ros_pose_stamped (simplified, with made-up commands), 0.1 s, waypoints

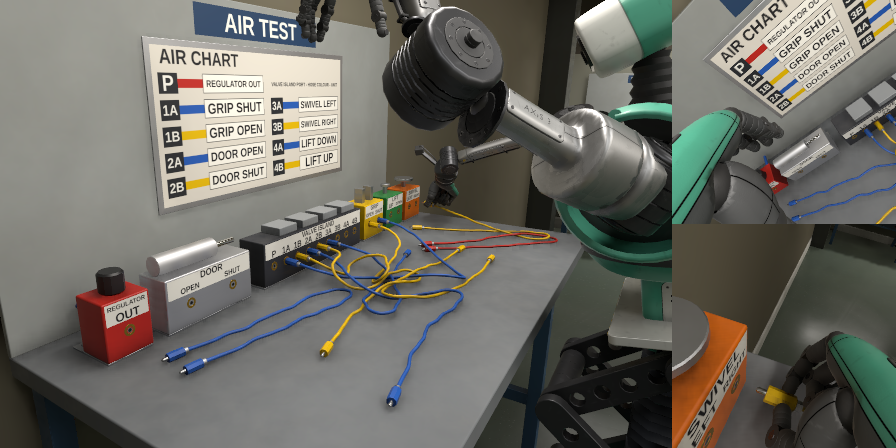R 649 -519 38, 44 1 -90, -1 -100 -2, 1, tips 18 35 106, 18 57 107, 6 45 62, -10 42 56, -22 42 51. L 469 239 488, 0 0 -100, -100 0 0, 96, tips 15 12 123, 21 -106 124, 4 -106 125, -13 -107 122, -28 -104 102. Base. Camera 34 909 404, 54 -80 -27, -83 -56 0
right_pose: {position: {x: 0.6492, y: -0.5187, z: 0.0375}, orientation: {x: -0.975, y: 0.009, z: -0.223, w: 0.007}}
right_gripper: {position: 0.0013}
right_thumb: {thumb_x: 0.0182, thumb_y: 0.0350, thumb_z: 0.1056}
right_index: {index_x: 0.0185, index_y: 0.0574, index_z: 0.1071}
right_middle: {middle_x: 0.0061, middle_y: 0.0451, middle_z: 0.0622}
right_ring: {ring_x: -0.0097, ring_y: 0.0422, ring_z: 0.0560}
right_little: {little_x: -0.0220, little_y: 0.0417, little_z: 0.0512}
left_pose: {position: {x: 0.4694, y: 0.2387, z: 0.4875}, orientation: {x: 0.707, y: -0.707, z: -0.001, w: 0.001}}
left_gripper: {position: 0.0960}
left_thumb: {thumb_x: 0.0150, thumb_y: 0.0120, thumb_z: 0.1231}
left_index: {index_x: 0.0211, index_y: -0.1057, index_z: 0.1242}
left_middle: {middle_x: 0.0040, middle_y: -0.1062, middle_z: 0.1253}
left_ring: {ring_x: -0.0126, ring_y: -0.1069, ring_z: 0.1215}
left_little: {little_x: -0.0281, little_y: -0.1044, little_z: 0.1022}
base: {forward: 0.0000, left: 0.0000, turn_left: 0.000}

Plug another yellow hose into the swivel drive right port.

right_pose: {position: {x: 0.6636, y: -0.5188, z: 0.0314}, orientation: {x: -0.975, y: 0.009, z: -0.223, w: 0.007}}
right_gripper: {position: 0.0000}
right_thumb: {thumb_x: 0.0208, thumb_y: 0.0564, thumb_z: 0.0914}
right_index: {index_x: 0.0236, index_y: 0.0371, index_z: 0.0926}
right_middle: {middle_x: 0.0062, middle_y: 0.0444, middle_z: 0.0630}
right_ring: {ring_x: -0.0098, ring_y: 0.0424, ring_z: 0.0558}
right_little: {little_x: -0.0214, little_y: 0.0408, little_z: 0.0518}
left_pose: {position: {x: 0.4694, y: 0.2389, z: 0.4874}, orientation: {x: 0.707, y: -0.707, z: 0.000, w: 0.000}}
base: {forward: -0.0004, left: -0.0003, turn_left: 0.000}
